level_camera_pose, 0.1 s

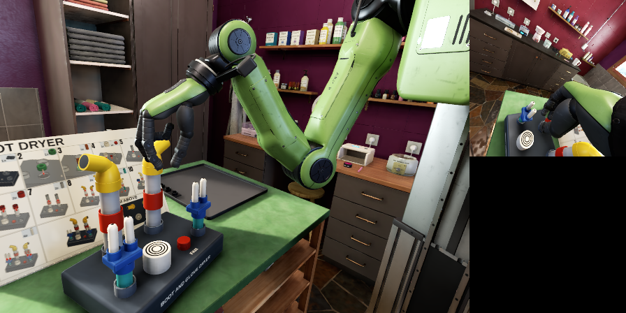R -105 141 408, -2 100 -1, -94 -2 -34, 13, tips 15 33 125, 24 60 126, 6 61 125, -10 40 66. Base. Camera 431, 2 30 96, 100 -7 0
R474535352498600499406498466013t500500500i500500500m500500500r500500500 B500500500

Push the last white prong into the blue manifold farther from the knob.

R477531353497600498406496467013r500500499
